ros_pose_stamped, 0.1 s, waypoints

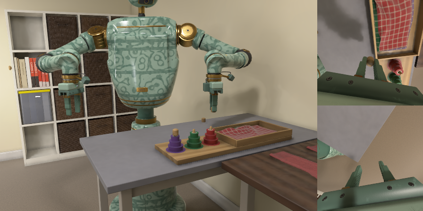R 457 -258 926, 0 -1 -100, 97 -25 0, 50. L 361 338 911, 0 0 -100, 99 12 0, 20. Base. Camera 1509 147 1155, -98 -4 -20, -4 100 -2
right_pose: {position: {x: 0.4574, y: -0.2579, z: 0.9263}, orientation: {x: 0.792, y: 0.611, z: -0.004, w: 0.004}}
right_gripper: {position: 0.0500}
left_pose: {position: {x: 0.3606, y: 0.3378, z: 0.9111}, orientation: {x: 0.662, y: 0.750, z: -0.001, w: 0.000}}
left_gripper: {position: 0.0205}
base: {forward: 0.0000, left: 0.0000, turn_left: 0.000}

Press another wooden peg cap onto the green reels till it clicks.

right_pose: {position: {x: 0.4582, y: -0.2570, z: 0.9261}, orientation: {x: 0.794, y: 0.608, z: -0.002, w: 0.004}}
left_pose: {position: {x: 0.3848, y: 0.3285, z: 0.9113}, orientation: {x: 0.669, y: 0.744, z: 0.004, w: 0.001}}
left_gripper: {position: 0.0000}
